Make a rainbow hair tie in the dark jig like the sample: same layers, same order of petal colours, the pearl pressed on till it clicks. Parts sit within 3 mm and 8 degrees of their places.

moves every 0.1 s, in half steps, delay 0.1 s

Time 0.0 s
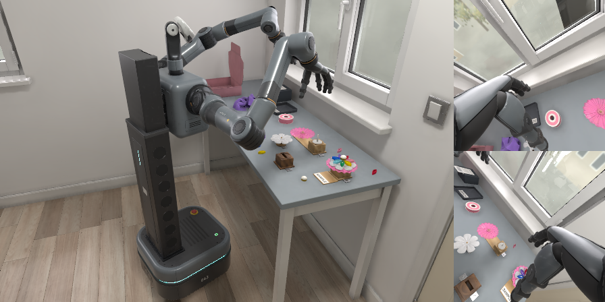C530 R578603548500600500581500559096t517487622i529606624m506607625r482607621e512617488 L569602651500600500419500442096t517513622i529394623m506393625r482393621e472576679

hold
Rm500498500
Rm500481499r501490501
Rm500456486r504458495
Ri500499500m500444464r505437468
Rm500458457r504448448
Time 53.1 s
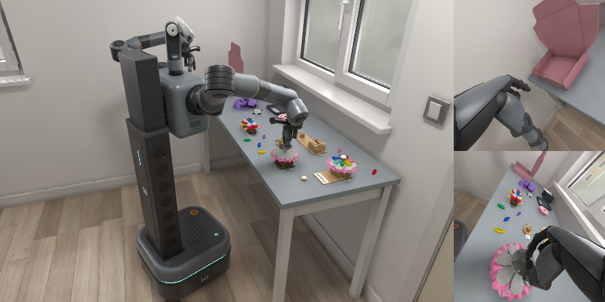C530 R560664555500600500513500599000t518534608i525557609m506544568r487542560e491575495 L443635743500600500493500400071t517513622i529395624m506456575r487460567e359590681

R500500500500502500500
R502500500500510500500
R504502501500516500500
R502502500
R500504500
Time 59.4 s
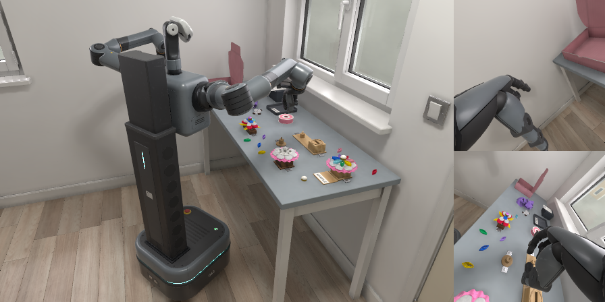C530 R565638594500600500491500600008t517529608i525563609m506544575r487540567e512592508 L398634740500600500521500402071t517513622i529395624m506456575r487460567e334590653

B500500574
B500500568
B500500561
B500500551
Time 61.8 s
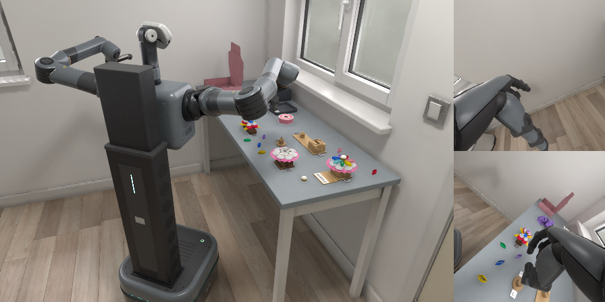C530 R546638588500600500468500595008t517529608i525563609m506544575r487540567e513593488 L350634691500600501544500410071t517513622i529395624m506456575r487460567e310590596

B500500449
R500500500 B500500444
B500500439
L502500500 B500500434
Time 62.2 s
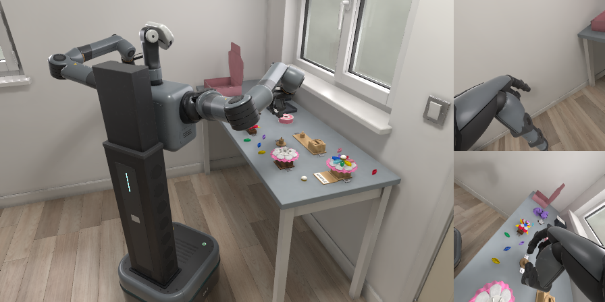C530 R551638568500600500483500599008t517529608i525563609m506544575r487540567e502595473 L373634700500600500530500404071t517513622i529395624m506456575r487460567e319590614

B500500429
B500500424
B500500421
B500500418
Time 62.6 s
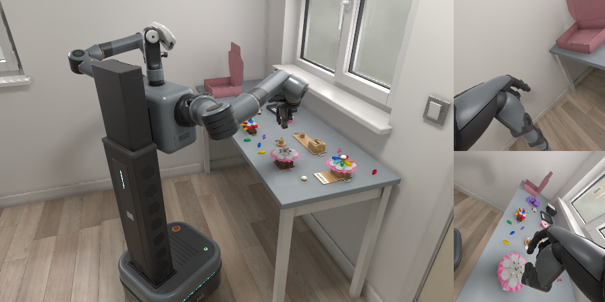C530 R551638536500600500507500600008t517529608i525563609m506544575r487540567e483595457 L411635707500600500505500400071t517513622i529395624m506456575r487460567e335590635

L500500500 B500500417
B500500415
B500500414
B500500414
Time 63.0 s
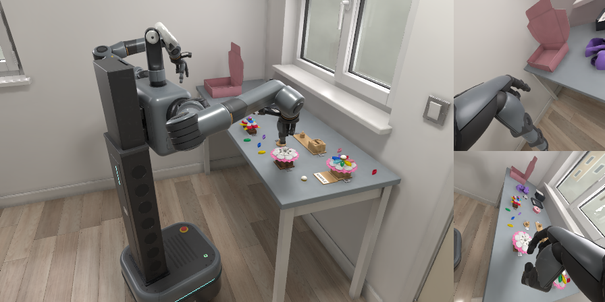C530 R543638503500600500532500595008t517529608i525563609m506544575r487540567e458595444 L450635704500600500480500402071t517513622i529395624m506456575r487460567e359590653

B500500414
B500500416
B500500418
B500500421
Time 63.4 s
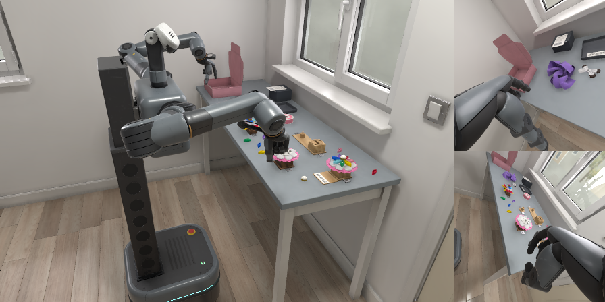C530 R530638477500600500552500586008t517529608i525563609m506544575r487540567e430595438 L483635694500600500459500409071t517513622i529395624m506456575r487460567e386590665

B500500424
B500500428
B500500432
B500500437
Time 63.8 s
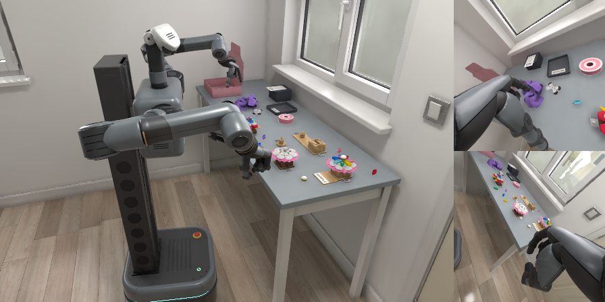C530 R508638452500600500571500570008t517529608i525563609m506544575r487540567e405595438 L516635673500600500438500421071t517513622i529395624m506456575r487460567e411590669

B500500443
B500500449
L498500502 B500500455
B500500462
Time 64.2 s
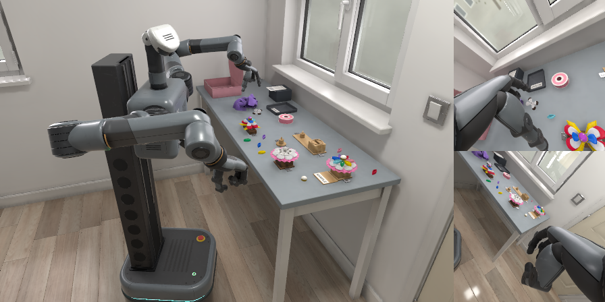C530 R493638441500600500581500559008t517529608i525563609m506544575r487540567e387595442 L532635658500600500428500431071t517513622i529395624m506456575r487460567e430590669

B500500469
B500500476
Re500494502 B500500483
Re501480506 L498500502 B500500490
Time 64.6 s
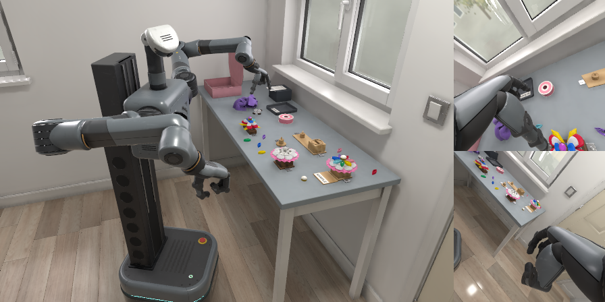C530 R483638434500600500585500552008t517529608i525563609m506544575r487540567e379594444 L541635648500600500422500438071t517513622i529395624m506456575r487460567e439590667

hold
L500500502
hold
hold
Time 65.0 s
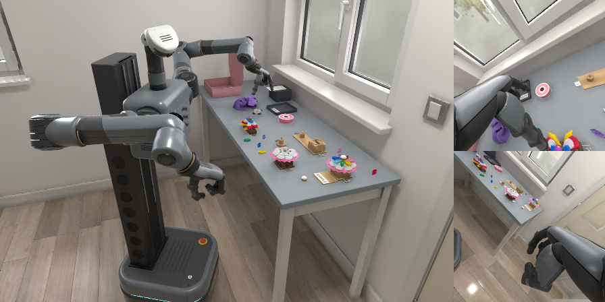C530 R482638434500600500586500551008t517529608i525563609m506544575r487540567e378592445 L542635647500600500421500439071t517513622i529395624m506456575r487460567e439590667

hold
hold
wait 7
L496512512t500498500i499504501
L491524529500498500500t500493502i499512502
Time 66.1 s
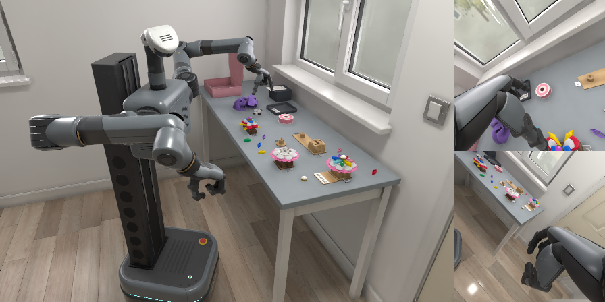C530 R482638434500600500586500551008t517529608i525563609m506544575r487540567e379592445 L542635647501600500421500439071t517513622i529395624m506456575r487460567e439590667

L485540546500496500500t500488502i498516501
L479554559500496500500t500486501i499513500
L475568569500496500500i499511500
L475578571500494500500i499512500e471504491
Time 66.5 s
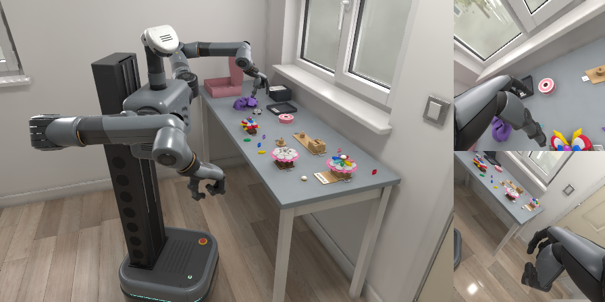C530 R482638434500600500586500551008t517529608i525563609m506544575r487540567e379592445 L538645658500600500423500437051t517501624i527412625m506456575r487460567e432590665

L478588563500494500500i499512500e484504496
L481594554502494500500t500498498i499512500e498502500
L486592540502494500500t500492500i499511500e512498504
L490584527500496500500t500488500i500505500e523498506
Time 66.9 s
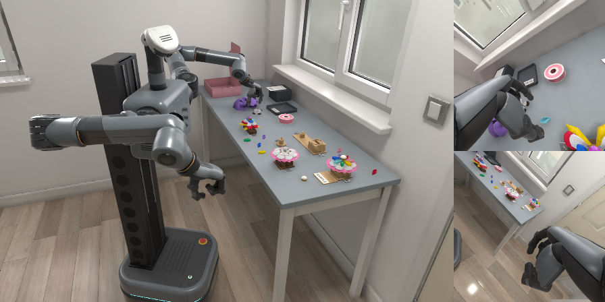C530 R482638434500600500586500551008t517529608i525563609m506544575r487540567e379592445 L534666672500600500426500433035t517494624i526428625m506456575r487460567e431591665

L494572515500496500500t500489500i500504500e525500508
L497558508t500490500i500502500
L500538502t500490500
L500524502500498500500t500498500i500505499
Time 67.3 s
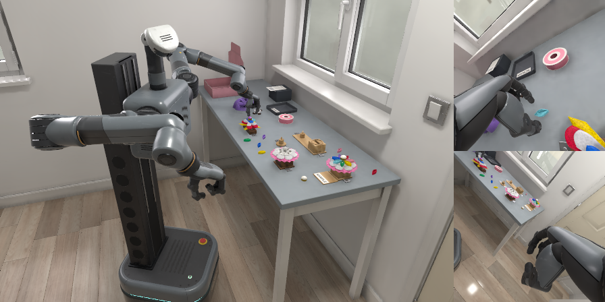C530 R482638434500600500586500551008t517529608i525563609m506544575r487540567e379592445 L533678674500600500427499432022t517482624i525432625m506456575r487460567e436590667

L500510500t501486497i499516495m500500498r500500498
Lt500497500i500499500m500500499r500500499
L498500500t500493499i500503499
Lt499502501i501491502m500500501r500500501
